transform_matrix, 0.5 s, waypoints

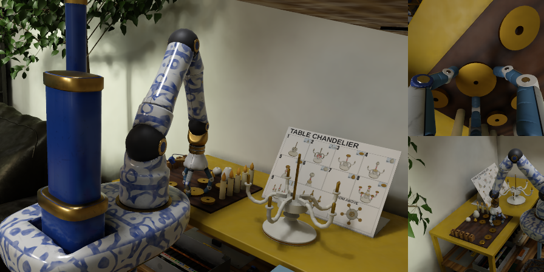R 408 112 24, 0 0 -100, 95 30 0, 72, tips 0 -44 146, 38 22 147, -39 22 146. Base. Camera -631 -772 582, 75 62 -25, 65 -76 7
matrix: -0.299 0.954 0.001 0.408 0.954 0.299 0.003 0.112 0.003 0.002 -1.000 0.024; gripper: 0.072; thumb: 0.000 -0.044 0.146; index: 0.038 0.022 0.147; middle: -0.039 0.022 0.146
base: 0.000 0.000 0.000

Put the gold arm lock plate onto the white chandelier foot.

matrix: -0.424 0.906 0.001 0.414 0.906 0.424 -0.005 0.102 -0.005 -0.001 -1.000 0.097; gripper: 0.057; thumb: 0.000 -0.030 0.144; index: 0.020 0.011 0.142; middle: -0.021 0.013 0.143
